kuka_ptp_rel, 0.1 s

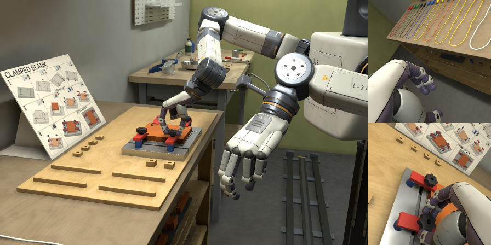R joints 110 33 -118 117 63 -88 125, 528 -162 88, 3 -2 -100, 79 -62 4, 25, tips 15 27 124, 24 66 125, 6 68 125, -10 43 56, -22 42 51. L joints 85 81 -76 120 58 -85 71, 505 414 165, 4 0 -100, -85 -53 -4, 32, tips 15 -23 124, 23 -70 126, 6 -70 125, -10 -40 66, -22 -39 59. Torso joints 668. Base. Camera 752 1081 494, -20 -94 -29, -98 20 3

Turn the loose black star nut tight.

R: PTP_REL {A1 -0.03, A2 -0.06, A3 -0.02, A4 -0.10, A5 0.01, A6 0.04, A7 -0.03}
R: GRIP(12.9)
R: SET_thumb({thumb_x -1.1, thumb_y -6.2, thumb_z 1.1})
R: SET_index({index_x -0.3, index_y 3.1, index_z 1.0})
R: SET_middle({middle_x 0.3, middle_y 4.0, middle_z 1.0})
L: PTP_REL {A1 -0.03, A2 -0.04, A3 -0.03, A4 -0.09, A5 -0.02, A6 0.06, A7 -0.02}
L: GRIP(31.7)
